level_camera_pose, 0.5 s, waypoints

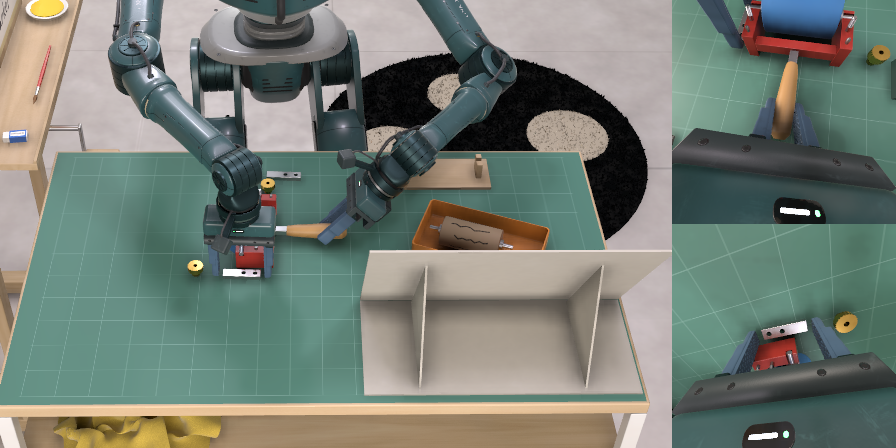R -134 1324 1282, -1 100 0, -100 -1 2, 74. L 4 1325 1373, -68 72 -14, 0 18 98, 25. Base. Camera 1344, 1 69 72, 100 -2 0
R467831571499600500400499502074 L501831593432572486500518598025 B500500500

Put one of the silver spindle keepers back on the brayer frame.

R467833571499600500400499502034 L501831593432572486499518598000
